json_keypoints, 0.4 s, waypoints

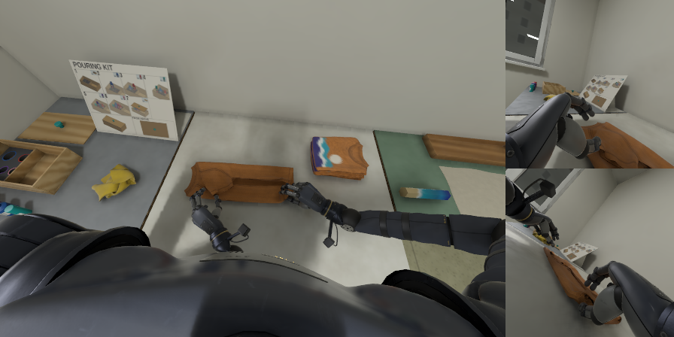R 365 -84 30, 31 66 -68, 29 61 74, 31, tips 15 24 124, 23 71 125, 7 70 125, -10 40 66, -21 39 60. L 308 192 73, 88 21 -42, -4 -85 -52, 39, tips 14 -20 124, 24 -74 125, 6 -74 125, -10 -40 66, -21 -39 59. Base. Head 8 60. Camera 116 9 638, 49 7 -87, 14 -99 0
{"right": {"points": [326.8, -163.8, 111.2, 357.0, -99.7, 11.0, 372.0, -68.4, 48.7], "thumb": [15.0, 24.3, 124.0], "index": [23.4, 70.8, 125.4], "middle": [6.6, 70.1, 125.4], "ring": [-10.0, 40.3, 65.9], "little": [-21.1, 38.7, 59.6]}, "left": {"points": [201.6, 167.1, 123.1, 306.4, 166.8, 57.6, 309.0, 217.1, 88.0], "thumb": [14.4, -19.9, 123.9], "index": [23.8, -73.7, 125.2], "middle": [6.2, -73.9, 124.9], "ring": [-9.8, -39.9, 66.0], "little": [-21.5, -38.8, 59.4]}, "base": [0.0, 0.0, 0.000], "head": [0.141, 1.049]}

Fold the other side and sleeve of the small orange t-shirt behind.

{"right": {"points": [325.4, -165.6, 108.1, 357.7, -98.8, 11.5, 370.1, -73.6, 42.0], "thumb": [15.2, 32.5, 123.3], "index": [23.4, 65.6, 125.4], "middle": [6.6, 64.4, 124.5], "ring": [-9.9, 40.4, 64.5], "little": [-21.3, 39.5, 58.3]}, "left": {"points": [201.6, 167.4, 123.1, 306.4, 167.2, 57.7, 309.0, 217.3, 88.0], "thumb": [14.6, -19.7, 123.9], "index": [23.8, -73.8, 125.2], "middle": [6.1, -74.0, 124.9], "ring": [-9.9, -39.9, 65.8], "little": [-20.9, -39.1, 58.6]}, "head": [0.143, 1.047]}
